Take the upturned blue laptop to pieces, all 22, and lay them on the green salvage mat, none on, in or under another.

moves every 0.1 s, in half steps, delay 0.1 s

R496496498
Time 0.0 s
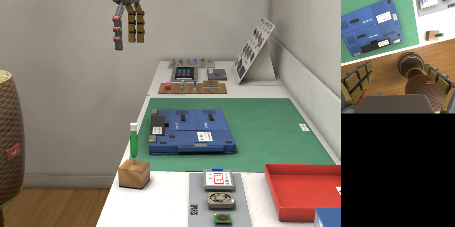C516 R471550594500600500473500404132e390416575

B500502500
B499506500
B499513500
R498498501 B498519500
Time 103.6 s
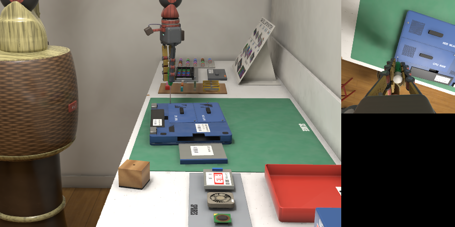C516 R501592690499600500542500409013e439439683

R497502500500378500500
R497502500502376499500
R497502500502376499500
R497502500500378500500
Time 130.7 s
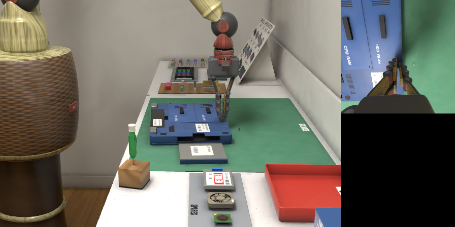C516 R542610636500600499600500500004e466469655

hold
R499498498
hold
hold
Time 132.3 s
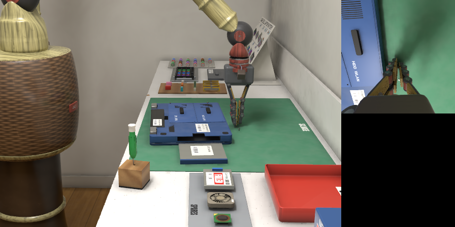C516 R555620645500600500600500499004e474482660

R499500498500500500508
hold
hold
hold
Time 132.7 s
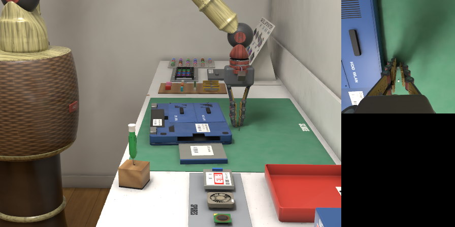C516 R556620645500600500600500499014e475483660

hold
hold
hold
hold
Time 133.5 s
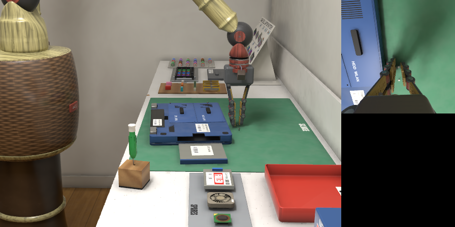C516 R555619645500600500600500499014e474482660

R495440504
R484442530
R469450562
R458464589
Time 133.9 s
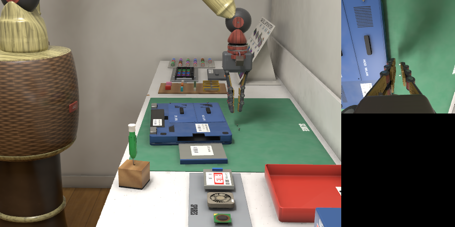C516 R553608649500600500600500499014e471474661

R450476604
R446490611
R447496610
R449506606501498502500
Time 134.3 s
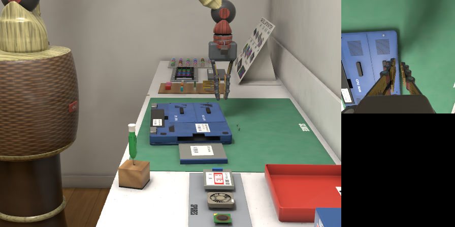C516 R544604672500600499600500499014e466463673

R454512596
R464522574
R475524548
R487516522
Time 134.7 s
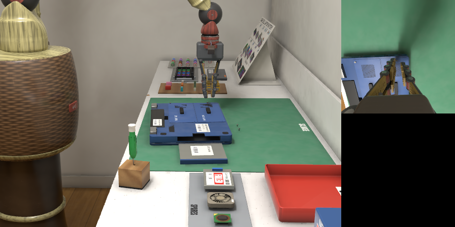C516 R536608690500600499600500500014e463461684

hold
hold
hold
R497504500
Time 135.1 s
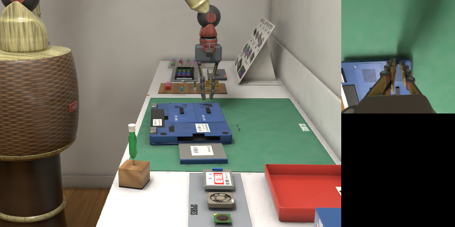C516 R535609692500600500600500500014e463462685

R498512501
R498516501
R500512500
R497506497
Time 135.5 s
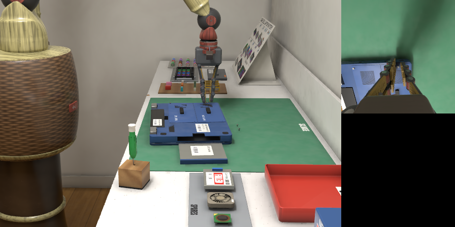C516 R535612692500600500600500500014e464464686

R496500498
R496498498
hold
R497498500500500500486
hold
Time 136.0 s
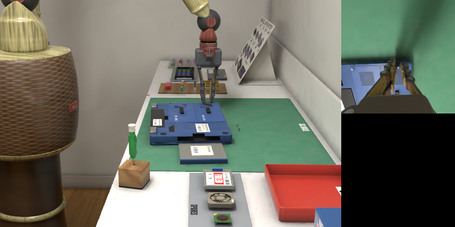C516 R535613692500600500600500500014e464465686

hold
hold
hold
hold
hold
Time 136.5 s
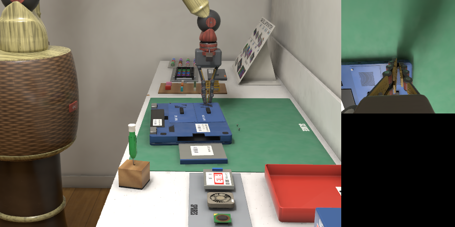C516 R535613692500600500600500500005e465465686

hold
hold
hold
hold
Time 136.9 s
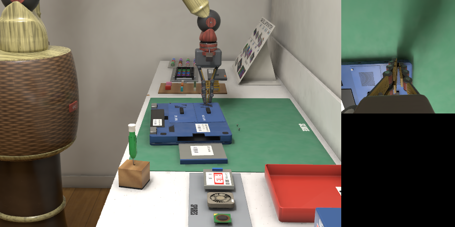C516 R535613692500600500600500500004e465465686

R497490497
R497486497
R499480498
R497478500
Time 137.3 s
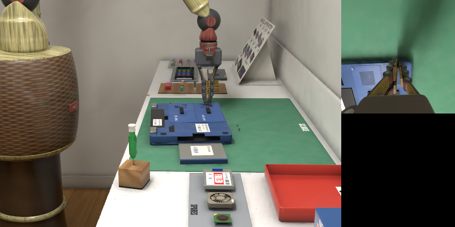C516 R535612692500600500600500500004e464464686

hold
R499492498
R499496498
hold
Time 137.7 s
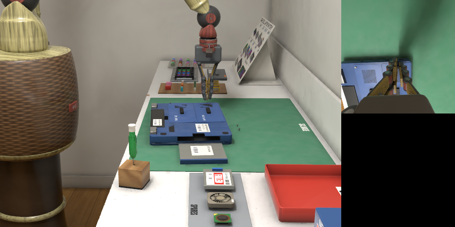C516 R535610692500600500600500500004e463463685

R494494500
R479480510
R462468523
R439474540
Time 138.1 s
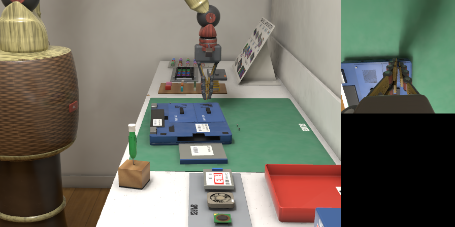C516 R534609693500600500600500500004e462461686

R423496549
R432522543
R454536529
R476546513
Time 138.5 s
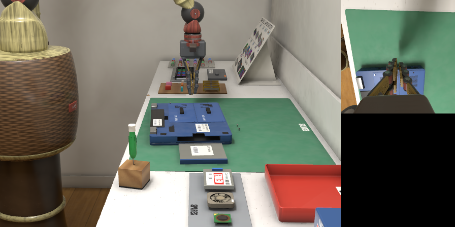C516 R521608702501600500600499500004e456455691

R491548502
R496538498
R496526498
R499512498500502497500
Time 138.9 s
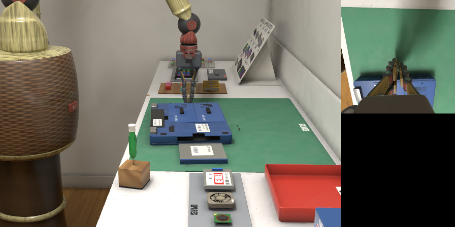C516 R518618704499600500600501500004e459461693

R499504498500502497510
R499500498500500500508
hold
hold
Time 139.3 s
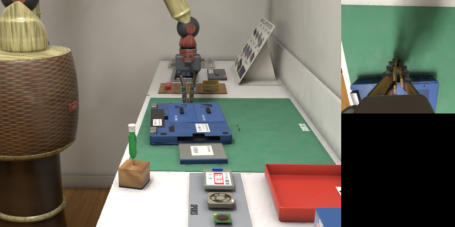C516 R518620704500600500600500500004e460463693

hold
hold
hold
hold
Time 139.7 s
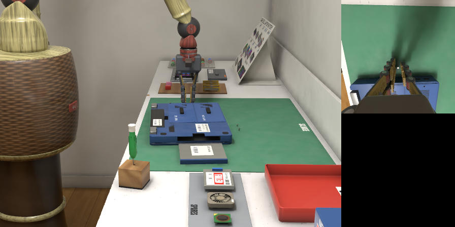C516 R518620704500600500600500500014e460463693

hold
hold
hold
R497482500
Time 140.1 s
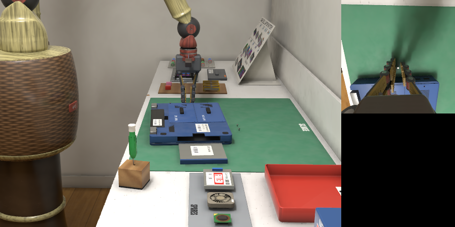C516 R518620704500600500600500500014e460463693

R497464500
R499448498
R493440495
R476442484500500500500
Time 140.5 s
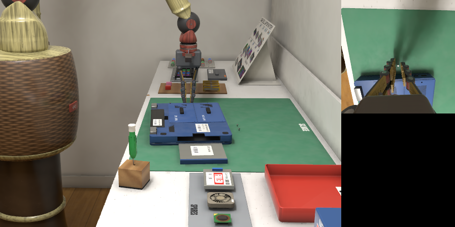C516 R518615704500600500600500500014e457459693

R457450469
R432474453
R423494445
R438514456
